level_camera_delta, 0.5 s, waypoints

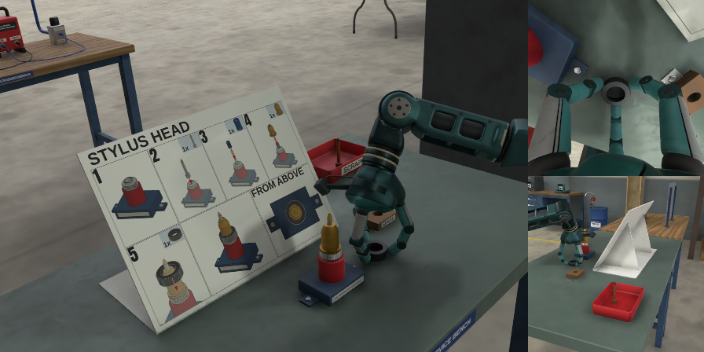R 155 572 868, 0 100 0, 65 0 76, 44, tips 0 -30 152, 26 15 152, -26 15 152. Camera 1448, -3 43 90, 100 8 0

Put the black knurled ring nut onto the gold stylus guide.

R500456500500500500480t500528488i468481482m533482481
